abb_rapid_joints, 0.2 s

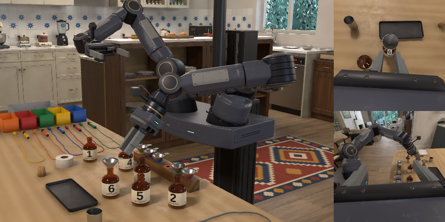R joints 62 22 54 104 43 80 67, 392 -148 362, -5 99 -15, 100 5 -2, 110. L joints -127 -59 -109 100 79 -48 39, 611 248 136, 62 -14 -77, -22 -98 0, 26. Torso joints 542. Camera 1227 1161 499, -63 -75 -22, -77 64 1
T_ROB_R: MoveAbsJ [61.5,22.3,54.1,104.5,42.5,80.3,66.9], vmax, fine, tool0;
T_ROB_R: g_MoveTo 110.0;
T_ROB_L: MoveAbsJ [-126.8,-59.3,-108.5,100.0,79.0,-47.8,38.5], vmax, fine, tool0;
T_ROB_L: g_MoveTo 25.6;
Set_torso [541.8];

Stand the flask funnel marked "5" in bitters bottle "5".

T_ROB_R: MoveAbsJ [60.1,16.6,53.7,110.6,44.3,69.8,66.7], vmax, fine, tool0;
T_ROB_R: g_MoveTo 70.0;
T_ROB_L: MoveAbsJ [-120.7,-54.1,-103.1,103.7,84.7,-48.4,35.7], vmax, fine, tool0;
